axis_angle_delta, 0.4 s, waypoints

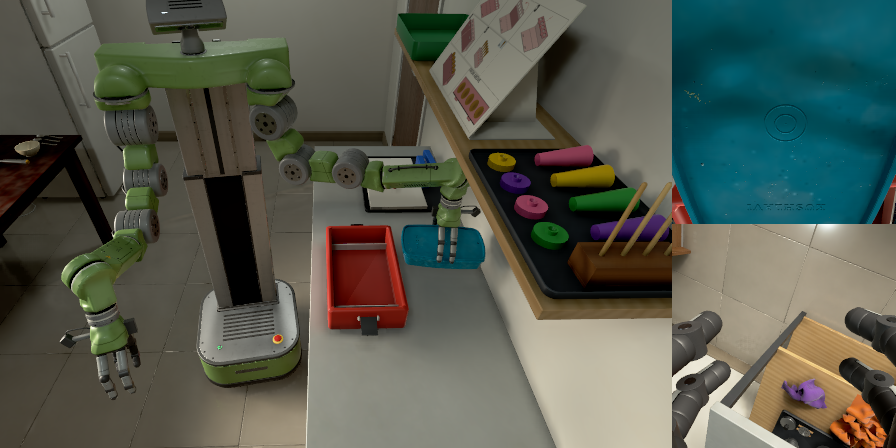R 666 -195 951, 37 6 -93, -91 -17 -37, 76, tips 18 -46 147, 18 46 146, -18 46 146, -18 -46 146. L 352 686 945, 1 3 -100, 96 -28 0, 126, tips 18 85 140, 18 -84 140, -18 -84 140, -18 86 139. Base. Camera 1209 174 1796, -75 15 -64, 18 98 1

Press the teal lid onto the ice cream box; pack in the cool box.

right position: 0.0 -0.1 0.0; rotation: 0.01 -0.34 0.94 0.5; gripper: 7.7; thumb: 0.0 0.0 -0.1; index: 0.0 0.1 0.0; middle: 0.0 0.1 0.0; ring: 0.0 -0.1 0.0
left position: 0.1 -5.1 2.0; rotation: -0.02 0.02 -1.00 16.8; thumb: 0.0 -1.8 0.7; index: 0.0 2.7 0.9; middle: 0.0 2.7 0.9; ring: 0.0 -2.7 1.0
base: 0.0 0.0 0.0
